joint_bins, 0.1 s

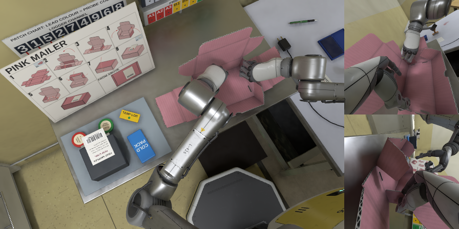R joints 23 48 -58 115 21 -27 -32, 582 -118 48, 73 9 -68, -7 100 5, 0, tips 18 42 122, 20 56 123, 7 49 68, -11 47 60. L joints 22 25 -39 123 32 -74 4, 533 37 102, 11 -7 -99, -56 82 -12, 45, tips 12 -9 133, 16 -94 134, 7 -47 80, -11 -43 71. Torso joints 883. Base. Camera 260 298 975, 26 -10 -96, -37 -93 0

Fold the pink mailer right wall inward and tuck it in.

128 128 128 128 128 128 128 0 128 128 128 128 128 128 128 128 128 128 128 128 122 134 132 130 139 139 110 112 128 128 128 128 128 128 128 128 128 128 128 128 128 128 128 128
